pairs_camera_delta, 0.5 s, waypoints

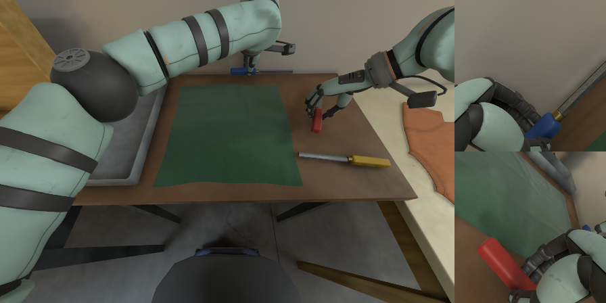R 229 -94 384, 0 52 86, -93 -31 19, 15, tips 13 25 104, 18 52 105, 3 52 105. L 68 -259 479, 0 39 92, 1 92 -39, 15, tips 13 -25 104, 18 -53 105, 3 -53 105. Base. Head 0 39. Camera 320, 0 -51 -86

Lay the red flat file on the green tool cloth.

R: position x=+0 y=-3 z=-2 grip=-15 thumb thumb_x=+2 thumb_y=+20 thumb_z=-7 index index_x=-1 index_y=-13 index_z=-4 middle middle_x=+0 middle_y=-7 middle_z=-3 | L: position x=+1 y=-1 z=-2 rotation rx=-0.1 ry=+0.0 rz=+0.0 grip=-15 thumb thumb_x=+2 thumb_y=-16 thumb_z=-5 index index_x=-1 index_y=+10 index_z=-4 middle middle_x=+0 middle_y=+5 middle_z=-2 | base forward=+0 left=+0 turn_left=+0.0
